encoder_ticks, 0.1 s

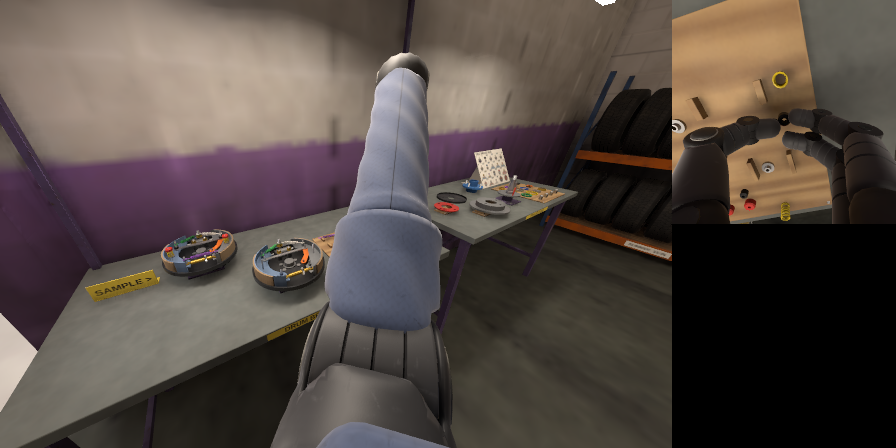R joints -1 125 -88 79 -1 46 -116, 84 -1127 32, 0 0 -100, -90 -44 0, 5, tips 0 -16 159, 15 14 161, -15 9 159. Torso joints 599. Base. Head -76 27. Camera 73 -101 577, 22 -86 -46, -97 -24 0
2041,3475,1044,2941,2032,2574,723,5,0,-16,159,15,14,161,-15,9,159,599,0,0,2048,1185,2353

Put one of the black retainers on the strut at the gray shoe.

2024,3516,1069,2990,2030,2566,722,0,0,-12,156,15,10,159,-15,9,158,599,0,0,2048,1185,2353
